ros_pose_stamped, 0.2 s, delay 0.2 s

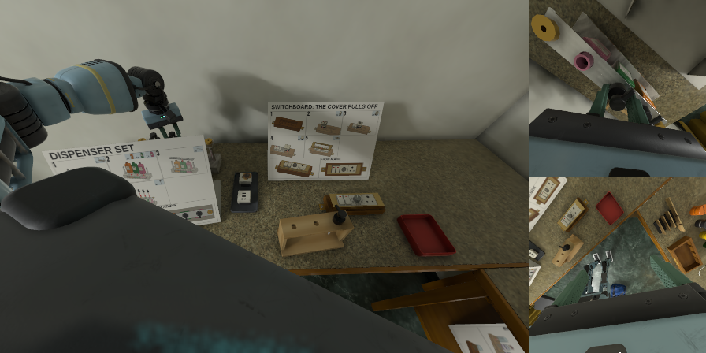R 438 -358 498, 0 0 -100, 0 -100 0, 110. L 489 577 156, 0 0 -100, -84 55 0, 31. Base. Head 25 50. Camera 139 32 586, 58 27 -77, 42 -91 0
right_pose: {position: {x: 0.4376, y: -0.3584, z: 0.4981}, orientation: {x: -1.000, y: 0.001, z: -0.001, w: 0.000}}
right_gripper: {position: 0.1100}
left_pose: {position: {x: 0.4891, y: 0.5772, z: 0.1562}, orientation: {x: -0.477, y: 0.879, z: -0.001, w: 0.001}}
left_gripper: {position: 0.0306}
base: {forward: 0.0000, left: 0.0000, turn_left: 0.000}
head: {pan: 0.437, tilt: 0.874}

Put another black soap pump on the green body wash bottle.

right_pose: {position: {x: 0.4379, y: -0.3578, z: 0.4982}, orientation: {x: -1.000, y: 0.001, z: -0.001, w: 0.000}}
left_pose: {position: {x: 0.4876, y: 0.5780, z: 0.1551}, orientation: {x: -0.120, y: 0.993, z: -0.004, w: -0.005}}
left_gripper: {position: 0.0003}
